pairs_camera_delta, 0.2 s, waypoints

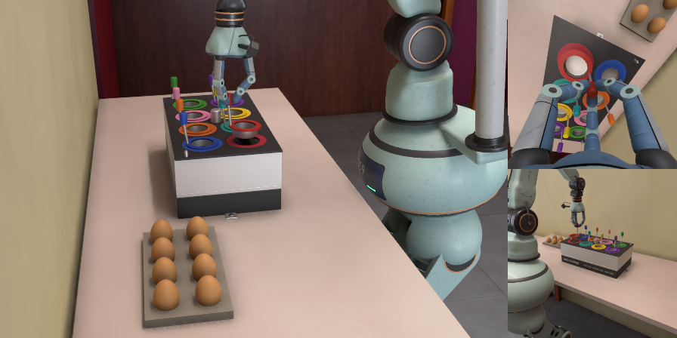R -53 -152 1346, -2 94 34, -100 0 -7, 11, tips 0 -13 146, 11 6 146, -12 7 146. Base. Camera 655, -1 -91 -41

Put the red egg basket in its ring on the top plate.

position x=-1 y=+6 z=+2 rotation rx=+0.5 ry=-1.3 rz=-3.3 grip=-11 thumb thumb_x=+0 thumb_y=+13 thumb_z=-7 index index_x=-17 index_y=-10 index_z=-10 middle middle_x=+17 middle_y=-9 middle_z=-10 | base forward=+0 left=+0 turn_left=+0.0
